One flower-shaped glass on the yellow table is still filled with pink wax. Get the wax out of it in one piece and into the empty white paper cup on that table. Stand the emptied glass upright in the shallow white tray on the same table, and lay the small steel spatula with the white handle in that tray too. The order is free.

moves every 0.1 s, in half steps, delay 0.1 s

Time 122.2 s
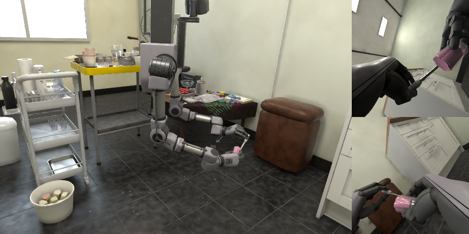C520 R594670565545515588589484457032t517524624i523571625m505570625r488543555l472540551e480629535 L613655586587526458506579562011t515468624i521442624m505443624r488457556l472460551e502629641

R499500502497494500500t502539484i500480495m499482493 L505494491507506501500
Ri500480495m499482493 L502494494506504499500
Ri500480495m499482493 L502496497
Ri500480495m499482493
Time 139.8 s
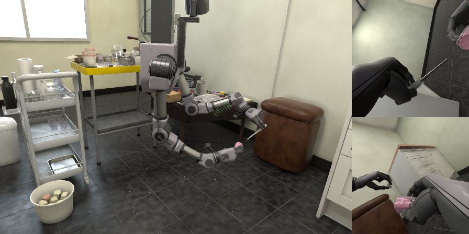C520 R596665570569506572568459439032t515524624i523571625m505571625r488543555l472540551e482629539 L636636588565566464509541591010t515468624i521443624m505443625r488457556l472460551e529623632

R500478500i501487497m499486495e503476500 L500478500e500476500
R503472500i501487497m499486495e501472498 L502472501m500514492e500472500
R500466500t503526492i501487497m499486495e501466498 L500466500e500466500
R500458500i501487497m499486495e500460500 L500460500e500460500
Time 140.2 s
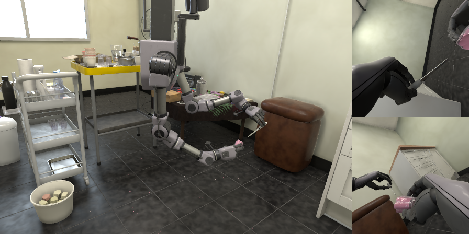C520 R596660570569506572568459439032t515524624i523571625m505571625r488543555l472540551e482624539 L636631588565566464509541591010t515468624i521443624m505443625r488457556l472460551e529619632

R500452500i501487497m499486495e496456502 L500452500e500456500
R500448500i501487497m499486495e493456502 L500448500e501456498
R500448500i501487497m499486495e493456502 L500448500e501456498
R500450500i501487497m499486495e496456502 L500450500e501456498
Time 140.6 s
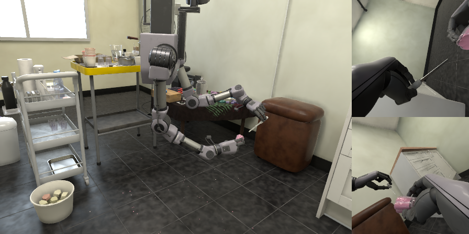C520 R596651570569506572568459439032t515523624i523570625m505571625r488543555l472540551e482616539 L636622588565566464509541591010t515468624i521443624m505443624r488457556l472460551e529610632

R500456500i501487497m499486495e500458500 L500456500e500456500
R500458500t502527491i501487497m499486495e501456498 L500458500e500456500
R500458500i501487497m499486495e503456500 L500460500e500456500
R500456500i501487497m499486495e501456498 L500458500e500456500
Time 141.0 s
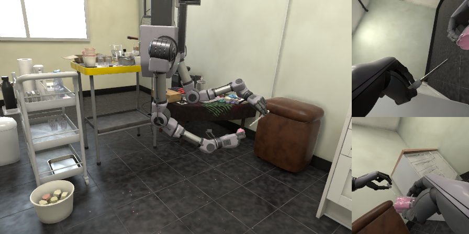C520 R596641570569506572568459439032t515523624i523570625m505571625r488543555l472540551e481607539 L636612588565566464509541591010t515468624i521443624m505443624r488457556l472460551e529601631

R500458500i501487497m499486495e500458500 L500456500e500458500
R500458500t504527491i501487497m499486495e500458500 L500456500e500458500
R500456500i501487497m499486495e500458500 L500456500e500458500
R500456500i501487497m499486495e500456500 L500458500e500456500
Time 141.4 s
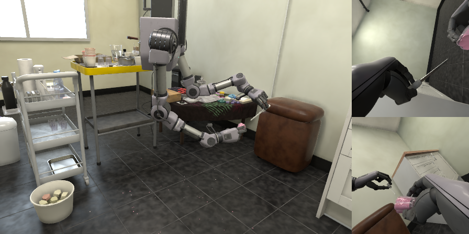C520 R596632570569506572568459439032t514523624i523570625m505571625r488543555l472540551e481598539 L636603588565566464509541591010t515468624i521443624m505443624r488457556l472460551e529592631

R500454500i501487497m499486495e500456500 L500454500e500454500
R500456500i501487497m499486495e501456498 L500456500e500456500
R500458500i501487497m499486495e501458498 L500458500e500456500
R500456500i501487497m499486495e500456500 L500456500e500456500
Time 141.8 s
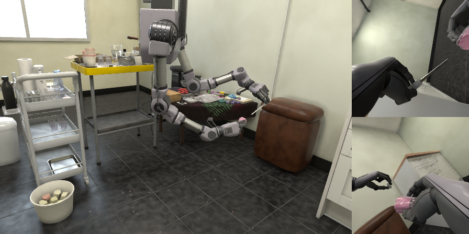C520 R596622570569506572568459439032t515523624i523570625m505571625r488543555l472540551e481586539 L636593588565566464509541591010t515468624i521443624m505443624r488457556l472460551e529580631

R500458500i501487497m499486495e500458500 L500458500e500458500
R500456500i501487497m499486495e500456500 L500456500e500456500
R500458500i501487497m499486495e501456498 L500458500e500456500
R500456500i501487497m499486495e500456500 L500456500e500456500
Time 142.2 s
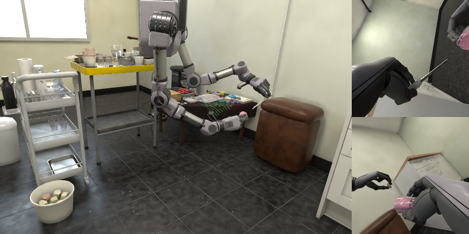C520 R596614570569506572568459439032t515523624i523570625m505571625r488543555l472540551e481579539 L635585588565566464509541591010t515468624i521443624m505443624r488457556l472460551e529573631

R500456500i501487497m499486495e500456500 L501456498e500456500
R500458500i501487497m499486495e501458498 L501458498e500456500
R500454500i501487497m499486495e500456500 L500456500e502456501
R500458500i501487497m499486495e501458498 L500458500e500458500
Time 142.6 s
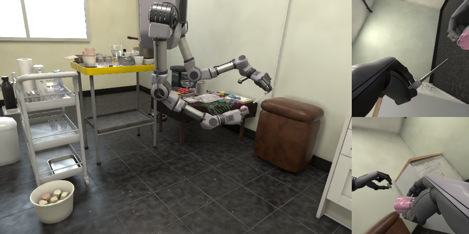C520 R596605570569506572568459439032t515523624i523570625m505571625r488543555l472540551e481570539 L636576588565566464509541591010t515468624i521443624m505443624r488457556l472460551e529564631

R500454500i501487497m499486495e500456500 L500454500e502456501
R500454500i501487497m499486495e500456500 L500454500e502456501
R500456500i501487497m499486495e501456498 L500456500e502456501
R500460500i501487497m499486495e503458500 L502460501e500458500
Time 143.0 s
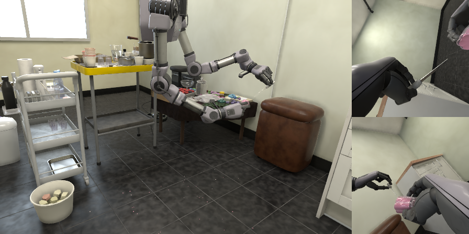C520 R596595570569506572568459439032t515523624i523570625m505571625r488543555l472540551e481561539 L636566588565566463509541591010t515468624i521443624m505443624r488457556l472460551e529555631

R500458500i501487497m499486495e501458498 L500460500e500458500
R500454500i501487497m499486495e499456502 L500454500e500456500
R500456500i501487497m499486495e500456500 L500456500e500456500
R500456500i501487497m499486495e503456500 L500456500e500456500
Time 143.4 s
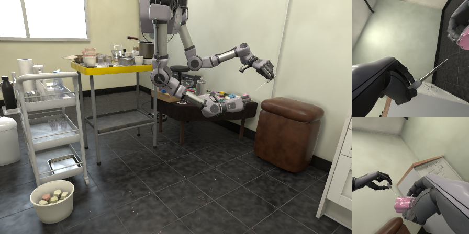C520 R596586570569506572568459439032t515523624i523570625m505571625r488543555l472540551e481550539 L636557588565566464509541591010t515468624i521443624m505443624r488457556l472460551e529544631

R502454501i501487497m499486495e500456500 L500456500e500456500
R503458500i501487497m499486495e501458498 L500458500e500458500
R500456500i501487497m499486495e500456500 L500456500e500456500
R500458500i501487497m499486495e501456498 L500456500e500456500
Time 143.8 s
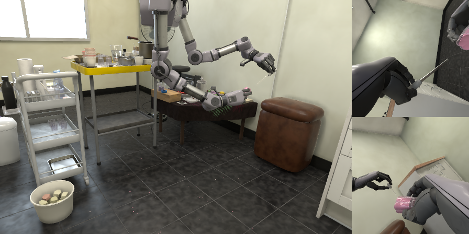C520 R596577570569506572568459439032t515523624i523570625m505571625r488543555l472540551e481543539 L636549588565566464509541591010t515468624i521443624m505443624r488457556l472460551e529537631

R500456500i501487497m499486495e501456498 L500458500e500456500
R500462500i501487497m499486495e504456498 L500462500e500456500
R500468500i501487497m499486495e508458496 L500468500t506464482m500513493e499458502
R500476500i501487497m499486495e507468498 L500476500e499468502
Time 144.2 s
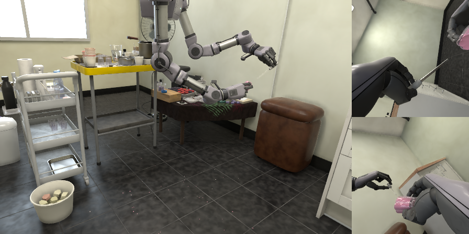C520 R596569570569506572568459439032t515523624i523570625m505571625r488543555l472540551e482534539 L636540588565566464509541591010t515468624i521443624m505443624r488457556l472460551e529528631

R501482498i501487497m499486495e503480500 L500484500e500480500
R500488500i501487497m499486495e500490500 L500490500e502490501
R500494500i501487497m499486495
Ri501487497m499486495
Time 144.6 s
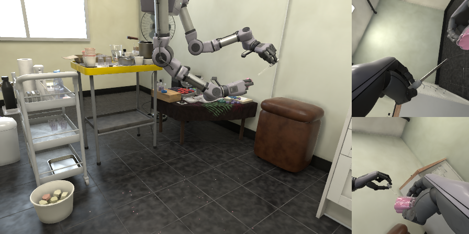C520 R596565570569506572568459439032t515523624i523570625m505571625r488543555l472540551e483529538 L635536588565566464509541591010t516468624i521443624m505443624r488457556l472460551e529523632

Ri501487497m499486495
Ri501487497m499486495
Ri501487497m499486495
R500498500i501487497m499486495 L500498500
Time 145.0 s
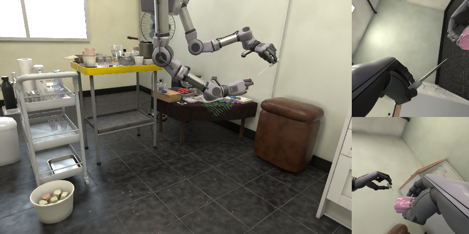C520 R596565570569506572568459439032t515523624i523570625m505571625r488543555l472540551e483529538 L636536588565566464509541591010t516468624i521443624m505443624r488457556l472460551e529523632

R500492500i501487497m499486495e499494502 L500492500e502494501
R500482500i501487497m499486495e500484500 L500482500e502484501
R500470500i501487497m499486495e500472500 L502470501e502470501
R500460500i501487497m499486495e500462500 L502462501e500460500
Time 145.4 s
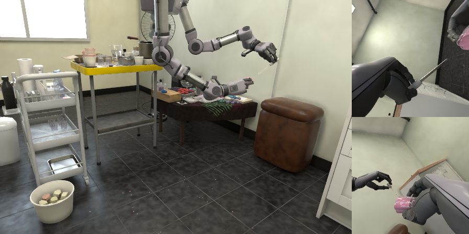C520 R596563570569506572568459439032t515523624i523570625m505571625r488543555l472540551e482526539 L635534588565566463509541591010t516468624i521443624m505443624r488457556l472460551e529520632

R502452501i501487497m499486495e497456500 L500454500e500456500
R500444500i501487497m499486495e492454504 L500444500e501454498
R500446500i501487497m499486495e493456502 L500444500e501454498
R500452500i501487497m499486495e497456500 L500452500e501456498
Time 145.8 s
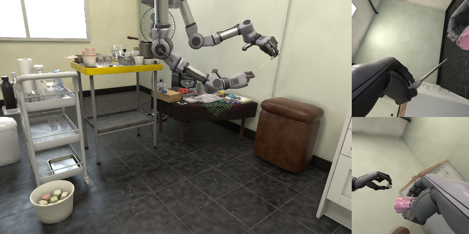C520 R596554570569506572568459439032t515523624i523570625m505571625r488543555l472540551e482519539 L636525588565566464509541591010t516468624i521443624m505443624r488457556l472460551e529513632

R500456500i501487497m499486495e500456500 L500456500e500456500
R500458500i501487497m499486495e500458500 L500458500e500456500
R500456500i501487497m499486495e500458500 L500456500e500458500
R500456500i501487497m499486495e500458500 L500458500e500458500
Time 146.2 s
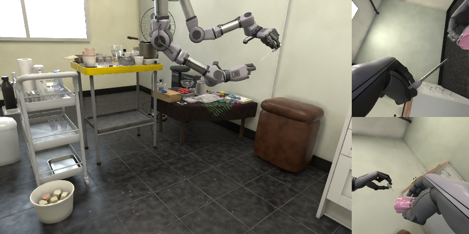C520 R596544570569506572568459439032t515523624i523570625m505571625r488543555l472540551e481510539 L636515588565566464509541591010t516468624i521443624m505443624r488457556l472460551e529504631

R500460500i501487497m499486495e501458498 L500460500e500458500
R500458500i501487497m499486495e501458498 L500458500e500458500
R500454500i501487497m499486495e500456500 L500454500e500456500
R500456500i501487497m499486495e501456498 L500456500e500456500
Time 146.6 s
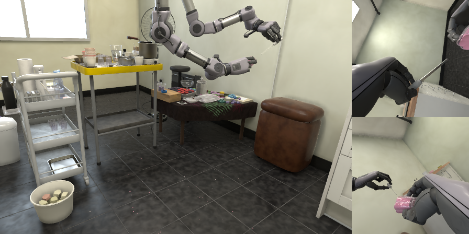C520 R596535570569506572568459439032t515523624i523570625m505571625r488543555l472540551e481501539 L636507588565566464509541591010t516468624i521443624m505443624r488457556l472460551e529495631

R500460500i501487497m499486495e501456498 L500458500e500456500
R500456500t504527492i501487497m499486495e500456500 L500456500e500456500
R500454500i501487497m499486495e500456500 L500456500e500456500
R500456500i501487497m499486495e500456500 L500456500e500456500
